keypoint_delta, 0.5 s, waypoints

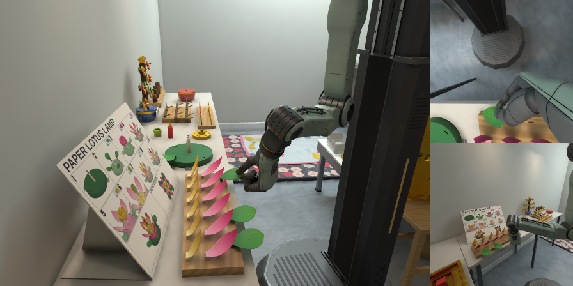R 81 463 860, -67 45 59, 43 88 -18, 0, tips 20 46 148, 22 63 150, 8 53 85, -13 48 76. Base. Camera 517, 0 38 92, 100 0 0

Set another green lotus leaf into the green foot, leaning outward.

R516466505500499501498499498t501504499i501495499m500500496r500501496
